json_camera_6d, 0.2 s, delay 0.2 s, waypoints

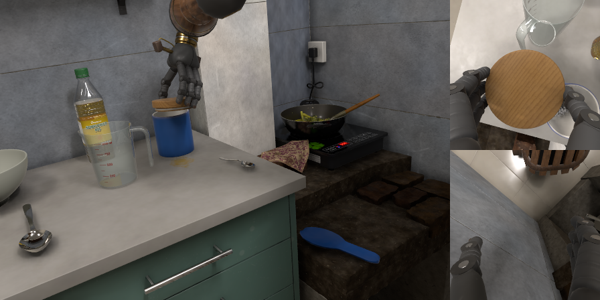R 831 203 914, 11 94 34, -97 2 24, 126, tips 0 -75 145, 23 74 147, 0 74 147, -23 74 147. L -134 -135 992, -19 98 -2, -65 -11 75, 108, tips 0 64 145, 23 -57 147, 0 -61 147, -23 -58 147. Camera 613, -11 -94 -34
{"right": {"position": [0.831, 0.203, 0.914], "rotation": [-0.218, 0.354, -0.910, -0.970, 0.023, 0.242], "gripper": 0.126, "thumb": [0.000, -0.075, 0.145], "index": [0.023, 0.074, 0.147], "middle": [0.000, 0.074, 0.147], "ring": [-0.023, 0.074, 0.147]}, "left": {"position": [-0.134, -0.135, 0.992], "rotation": [-0.736, -0.159, -0.658, -0.648, -0.114, 0.753], "gripper": 0.108, "thumb": [0.000, 0.064, 0.145], "index": [0.023, -0.057, 0.147], "middle": [0.000, -0.061, 0.147], "ring": [-0.023, -0.058, 0.147]}}

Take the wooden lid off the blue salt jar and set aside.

{"right": {"position": [0.831, 0.202, 0.913], "rotation": [-0.218, 0.355, -0.909, -0.970, 0.023, 0.242], "gripper": 0.126, "thumb": [0.000, -0.075, 0.145], "index": [0.023, 0.074, 0.147], "middle": [0.000, 0.074, 0.147], "ring": [-0.023, 0.074, 0.147]}, "left": {"position": [-0.110, -0.073, 0.971], "rotation": [-0.564, -0.126, -0.816, -0.817, -0.058, 0.574], "gripper": 0.093, "thumb": [0.000, 0.046, 0.147], "index": [0.023, -0.048, 0.148], "middle": [0.000, -0.049, 0.148], "ring": [-0.023, -0.050, 0.148]}}
